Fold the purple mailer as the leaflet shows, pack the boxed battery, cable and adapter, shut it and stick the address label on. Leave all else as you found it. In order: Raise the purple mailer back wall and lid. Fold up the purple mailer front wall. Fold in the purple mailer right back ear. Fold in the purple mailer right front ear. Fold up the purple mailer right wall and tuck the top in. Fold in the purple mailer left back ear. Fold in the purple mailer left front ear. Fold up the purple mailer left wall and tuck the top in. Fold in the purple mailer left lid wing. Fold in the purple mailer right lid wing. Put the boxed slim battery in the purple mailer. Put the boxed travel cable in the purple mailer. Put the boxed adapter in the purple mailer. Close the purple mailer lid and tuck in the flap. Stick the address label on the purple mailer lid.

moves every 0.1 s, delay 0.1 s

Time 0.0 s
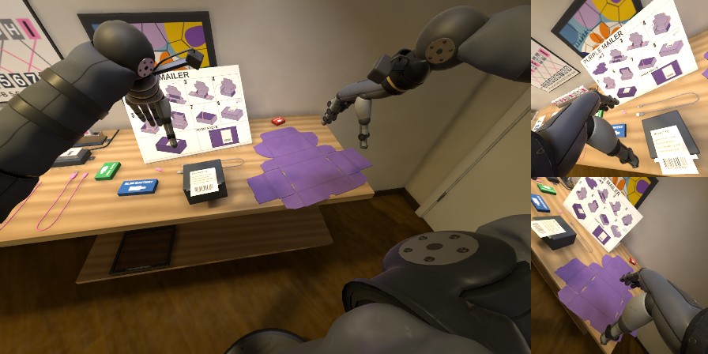C545 R546563350500600500449500586096t515488623i521606624m504606625r487607622l472604602e617512274 L439567356500600500551500414096t515512623i521394624m504394625r487393622l472396602e407549274 E469545

hold
R500497500 L500497500
R500491500e500491500 L500491500e500491500
R500482500e500482500 L500482499e500482500
R500476499e500478500 L500476499e500477500
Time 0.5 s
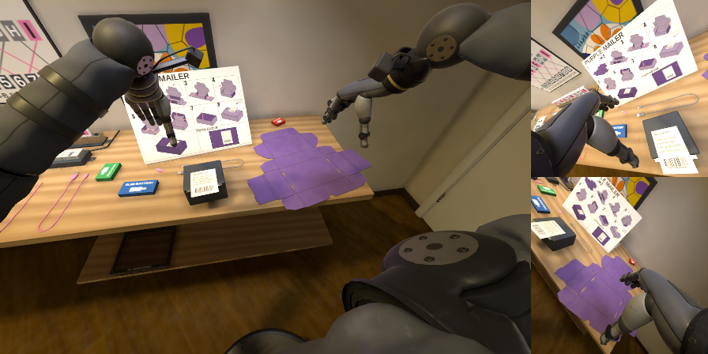C545 R546563350500600500449500586096t515488623i521606624m504606625r487607622l472604602e617513274 L439567356500600500551500414096t515512623i521394624m504394625r487393622l472396602e407550274 E469545

R500474499e500479500 L499475499e501477500
R500476500e500479500 L500476500e501478500
R500479500e500479500 L500478500e500479500
R500482500e500479500 L500481500e500480500
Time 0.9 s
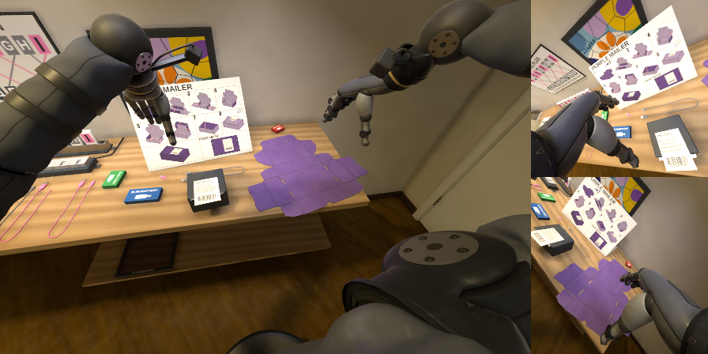C545 R546561350500600500449500586096t515488623i521606624m504606625r487607622l472604602e617512274 L439565356500600500551500414096t515512623i521394624m504394625r487393622l472396602e407548274 E469545

R500487500e500480500 L500487500e498484499
hold
R499499500
hold
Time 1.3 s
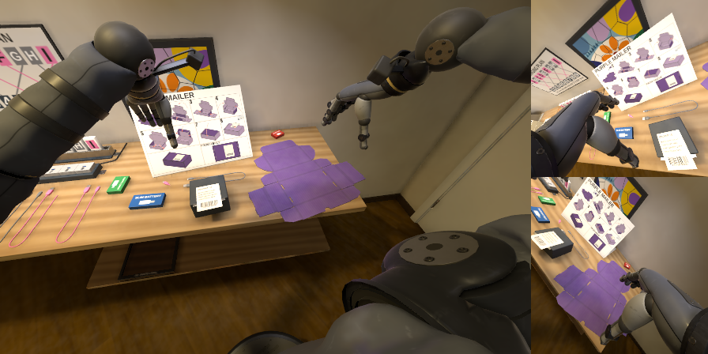C545 R546563350500600500449500586096t515488623i521606624m504606625r487607622l472604602e616512274 L439567356500600500551500414096t515512623i521394624m504394625r487393622l472396602e407549274 E469545

R500499500
hold
B500500501
B500500505
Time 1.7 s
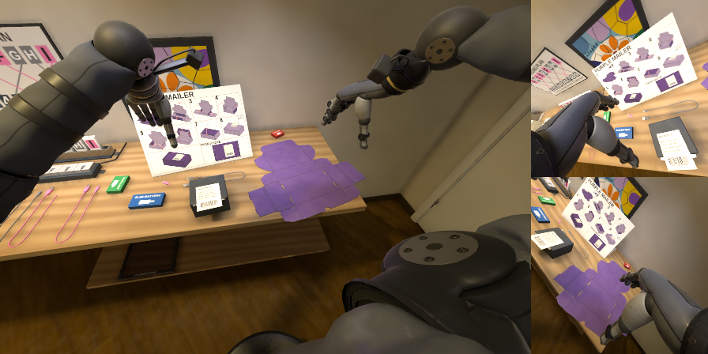C545 R546563350500600500449500586096t515488623i521606624m504606625r487607622l472604602e616512274 L439567356500600500551500414096t515512623i521394624m504394625r487393622l472396602e407549274 E469545

B500500512
B500500521
L498500499 B500500529
R498499500 B500500536
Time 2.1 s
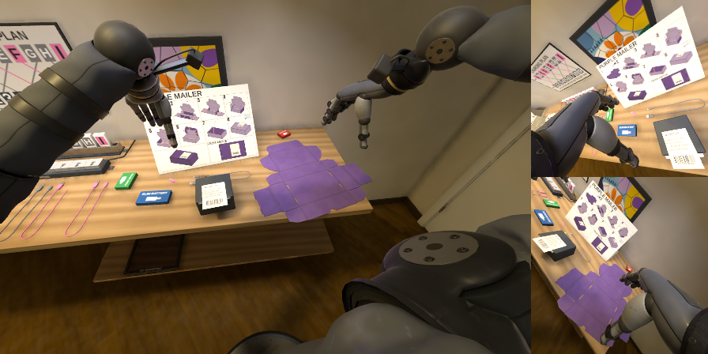C545 R546563350500600500449500586096t515488623i521606624m504606625r487607622l472604602e616512274 L439567356500600500551500414096t515512623i521394624m504394625r487393622l472396602e407549274 E469545

B500500543
B500500550
L499500500 B500500556
R499500500 B500500561
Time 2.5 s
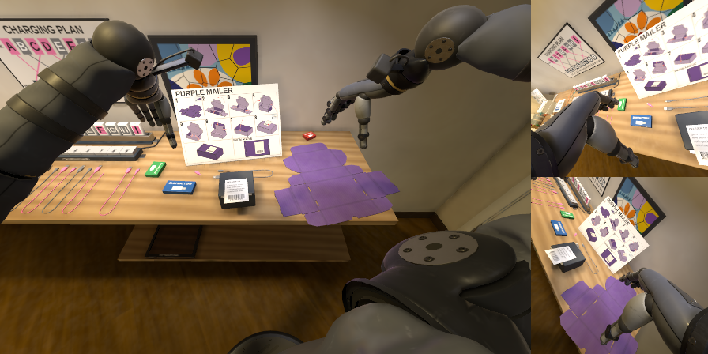C545 R546563350500600500449500586096t515488623i521606624m504606625r487607622l472604602e616512274 L438567356500600500551500414096t515512623i521394624m504394625r487393622l472396602e407549274 E469545

B500500566
L499500499 B500500571
B500500575
R499499499 B500500578
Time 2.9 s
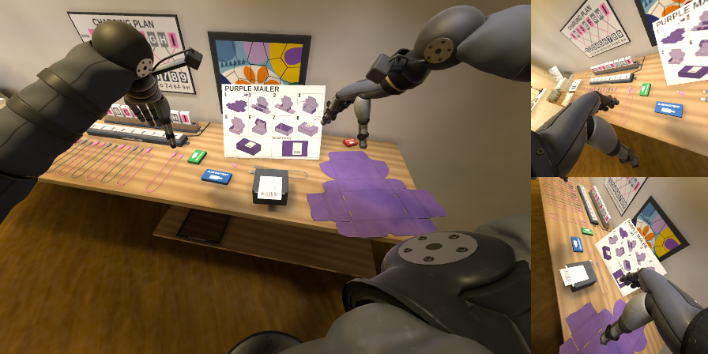C545 R546563350500600500449500586096t515488623i521606624m504606625r487607622l472604602e618512271 L438567356500600500551500414096t515512623i521394624m504394625r487393622l472396602e408549277 E469545

B500500580
B500500582
B500500583
B500500584
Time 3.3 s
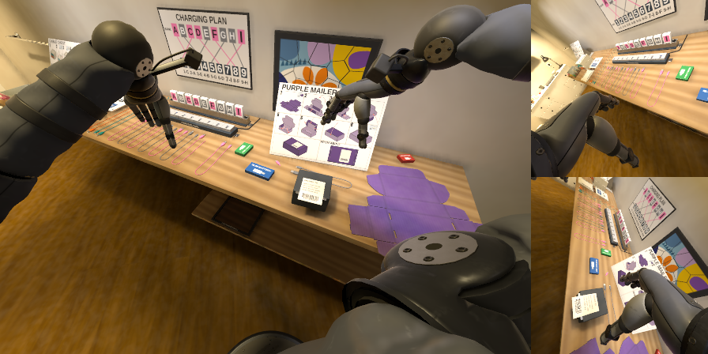C545 R545563350500600500449500586096t515488623i521606624m504606625r487607622l472604602e618512271 L438567356500600500551500414096t515512623i521394624m504394625r487393622l472396602e408549277 E469545

L499499499 B500500584
B500500582
B500500580
B500500577
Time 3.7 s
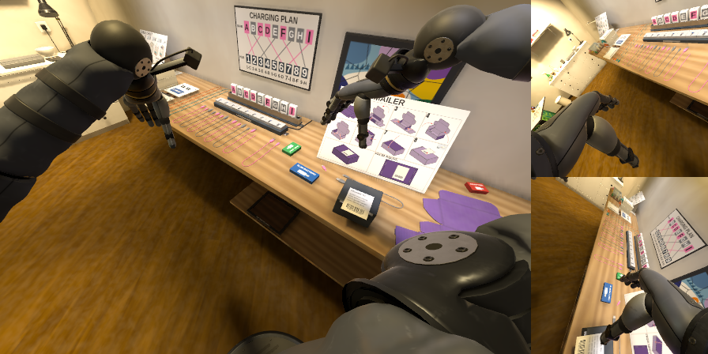C545 R546563350500600500449500586096t515488623i521606624m504606625r487607622l472604602e618512271 L438567356500600500551500414096t515512623i521394624m504394625r487393622l472396602e408549277 E469545

L501500500 B500500574
B500500570
B500500565
B500500559
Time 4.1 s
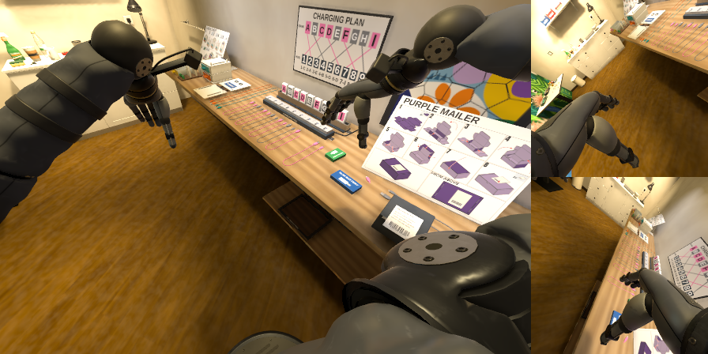C545 R545563350500600500449500586096t515488623i521606624m504606625r487607622l472604602e618512271 L438567356500600500551500414096t515512623i521394624m504394625r487393622l472396602e408549276 E469545

B500500553
R501500500 L501499500 B500500547
B500500541
R501500500 B500500534
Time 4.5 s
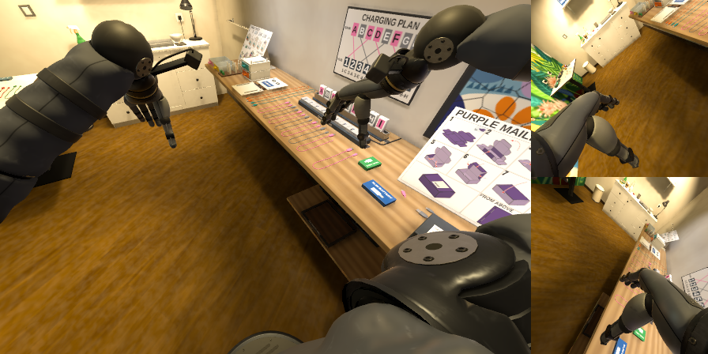C545 R546563350500600500449500586096t515488623i521606624m504606625r487607622l472604602e616512274 L438567356500600500551500414096t515512623i521394624m504394625r487393622l472396602e407549274 E469545

R501500499 L501500500 B500500526
B500500518
R502500499 L502500500 B500500510
B499500502
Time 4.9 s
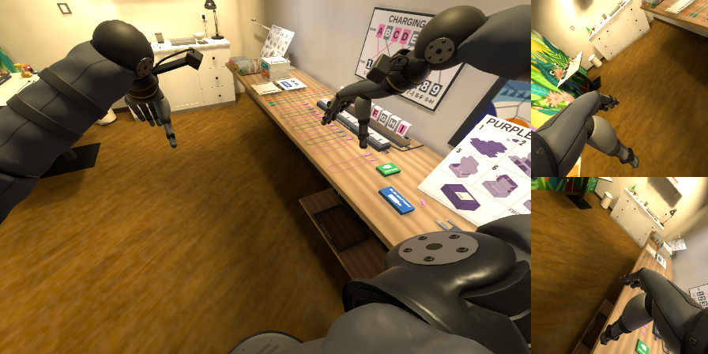C545 R546563350500600500449500586096t515488623i521606624m504606625r487607622l472604602e617512274 L439567356500600500551500414096t515512623i521394624m504394625r487393622l472396602e407549275 E469545

B496500493
B491500484
R501499499 B484500474
L502498498 B478501465
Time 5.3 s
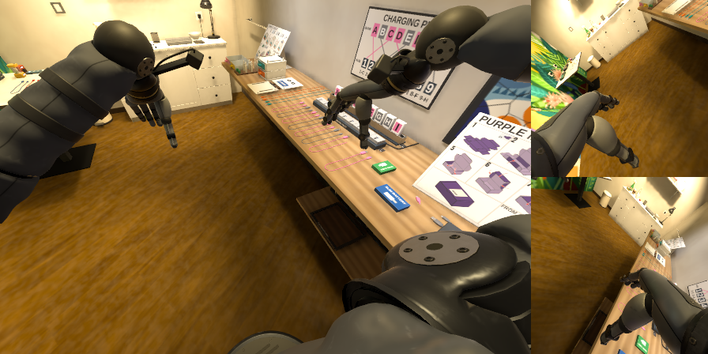C545 R546563350500600500449500586096t515488623i521606624m504606625r487607622l472604602e616512275 L439567356500600500551500414096t515512623i521394624m504394625r487393622l472396602e407549273 E469545

R503499497 L503498498 B473501456
B469502449
L501499499 B465502443
B461502437
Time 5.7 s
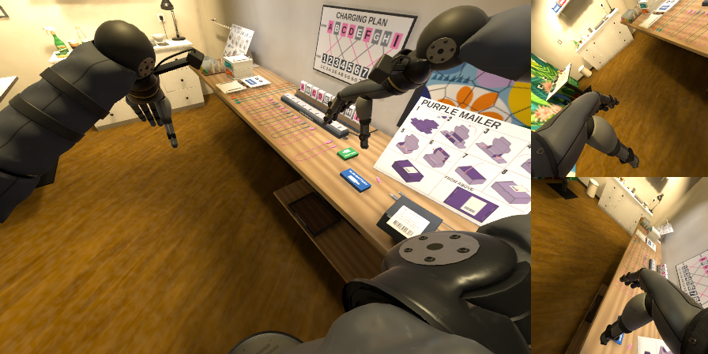C545 R546563350500600500449500586096t515488623i521606624m504606625r487607622l472604602e617512273 L439567356500600500551500414096t515512623i521394624m504394625r487393622l472396602e407549274 E469545

B457503432
R501499498 L501499499 B454503426
B452504423
B451504421
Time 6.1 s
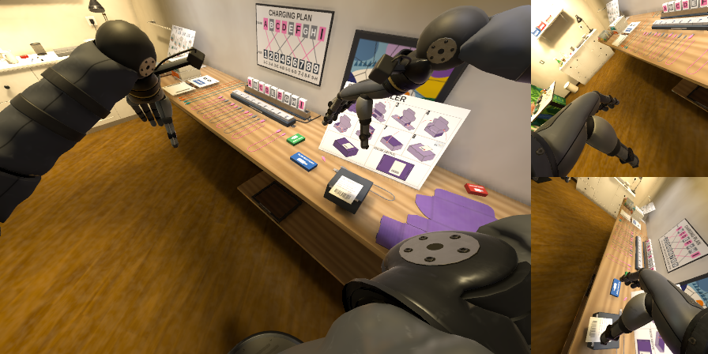C545 R546563350500600500449500586096t515488623i521606624m504606625r487607622l472604602e613512279 L439567356500600500551500414096t515512623i521394624m504394625r487393622l472396602e404549274 E469545

B450504420
B449504421
B450504421
B452504423
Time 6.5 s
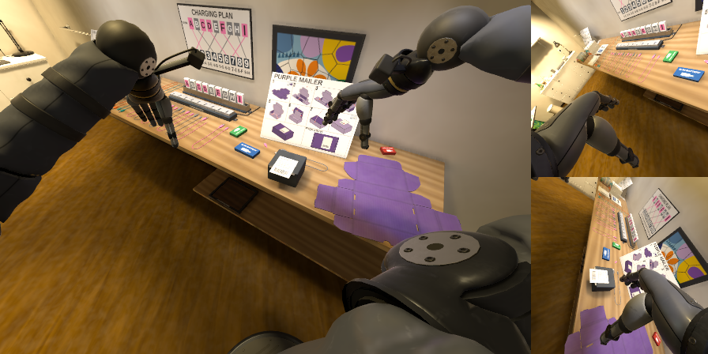C545 R547563350500600500449500586096t515488623i521606624m504606625r487607622l472604602e613512279 L439567356500600500551500414096t515512623i521394624m504394625r487393622l472396602e404549274 E469545

B454504426
B456503430
L498500499 B459503436
B463503441
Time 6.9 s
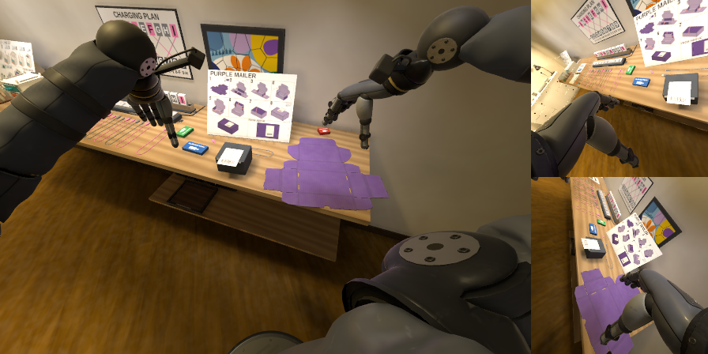C545 R546563350500600500449500586096t515488623i521606624m504606625r487607622l472604602e614512278 L439567356500600500551500414096t515512623i521394624m504394625r487393622l472396602e405549274 E469545

B467502448
R498500501 B471502457
L497501501 B477501464
B483501472
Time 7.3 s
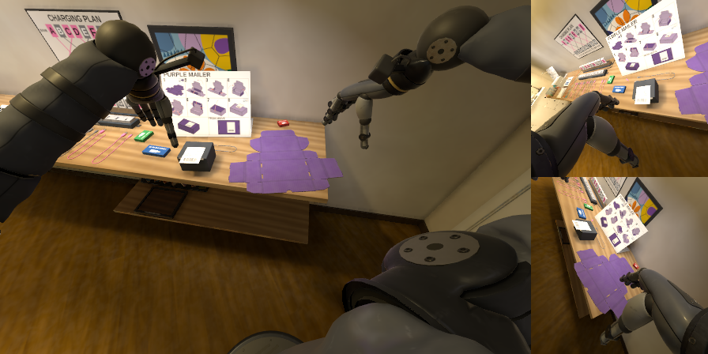C545 R546563350500600500449500586096t515488623i521606624m504606625r487607622l472604602e615512276 L439567356500600500551500414096t515512623i521394624m504394625r487393622l472396602e405549274 E469545

B488501480
L498501501 B493501488
R498500501 L498501500 B500501492
B507501486
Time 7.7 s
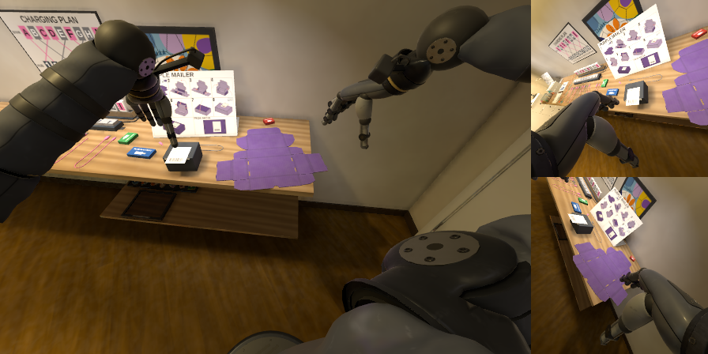C545 R546563350500600500449500586096t515488623i521606624m504606625r487607622l472604602e616512274 L439567356500600500551500414096t515512623i521394624m504394625r487393622l472396602e407549275 E469545

B514500472
R500501502 L500501502 B520500457
L503500502 B526499445
B531499435
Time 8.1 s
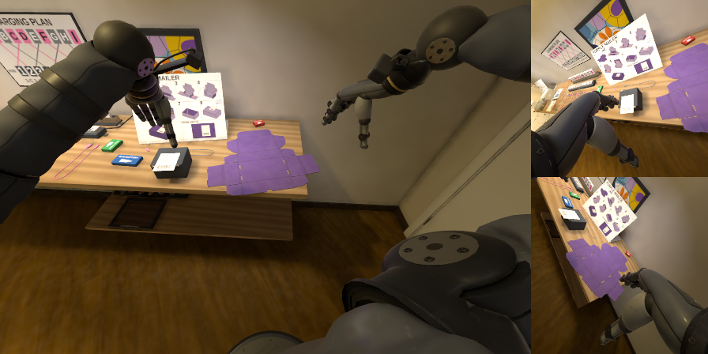C545 R546563350500600500449500586096t515488623i521606624m504606625r487607622l472604602e617512274 L439567356500600500551500414096t515512623i521394624m504394625r487393622l472396602e407549275 E469545

R501500500 B535498427
L499501501 B538497421
R501500500 B540497417
L502500501 B540497419
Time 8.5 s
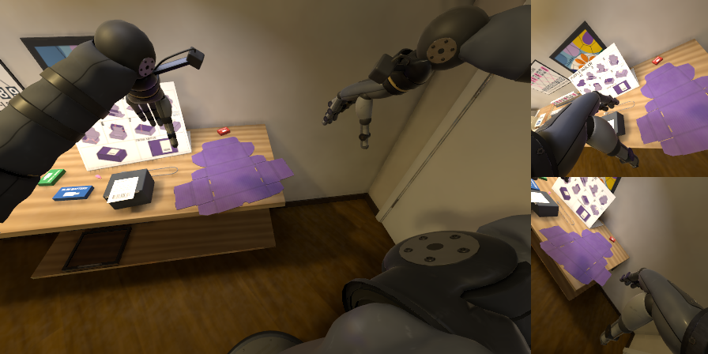C545 R547563350500600500449500586096t515488623i521606624m504606625r487607622l472604602e617512273 L439567356500600500551500414096t515512623i521394624m504394625r487393622l472396602e408549275 E469545

B539497421
B536497425
B533497433
L500499498 B529497443
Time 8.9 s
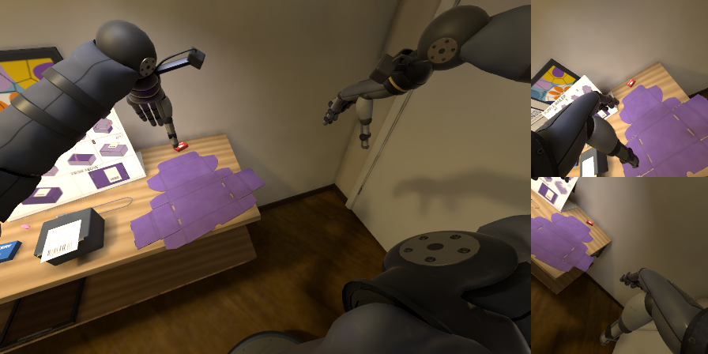C545 R547563350500600500449500586096t515488623i521606624m504606625r487607622l472604602e616512274 L439567356500600500551500414096t515512623i521394624m504394625r487393622l472396602e407549270 E469545

B523498455
R499500499 B517498468
L499499498 B510499483
R499499498 L498499498
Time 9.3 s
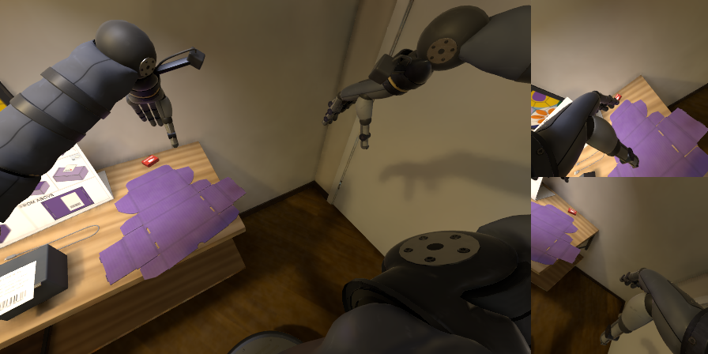C545 R546563350500600500449500586096t515488623i521606624m504606625r487607622l472604602e617512273 L439567356500600500551500414096t515512623i521394624m504394625r487393622l472396602e407549273 E469545

R498498499 L498499497
hold
R500500500
hold
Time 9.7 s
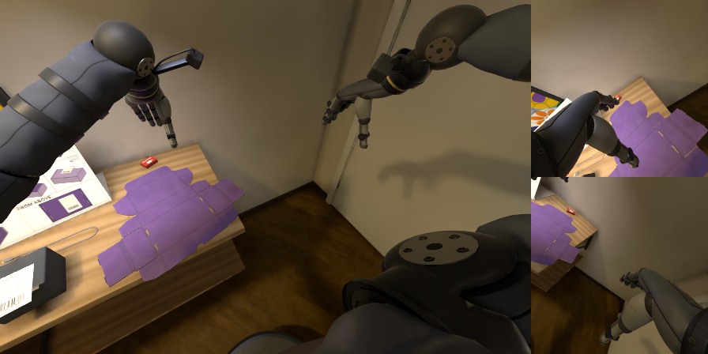C545 R546563350500600500449500586096t515488623i521606624m504606625r487607622l472604602e617512274 L439567356500600500551500414096t515512623i521394624m504394625r487393622l472396602e407549274 E469545

hold
hold
B500500500 E501500
E514503
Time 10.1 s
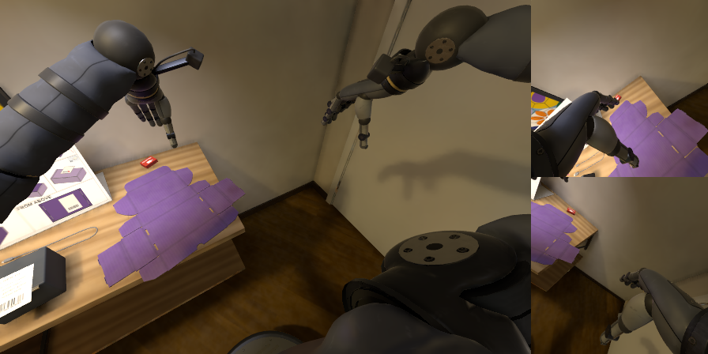C545 R546563350500600500449500586096t515488623i521606624m504606625r487607622l472604602e617512274 L439567356500600500551500414096t515512623i521394624m504394625r487393622l472396602e407549274 E469545

E541509
E573517
E596522
E599522
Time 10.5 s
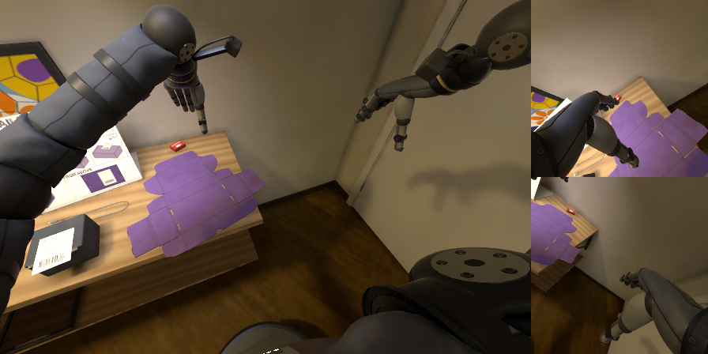C548 R575562336500600500472500596096t515488623i521606624m504606625r487607622l472604602e624511244 L472566368500600500528500404096t515512623i521394624m504394625r487393622l472396602e421548296 E484548

E581518
E550511
hold
hold
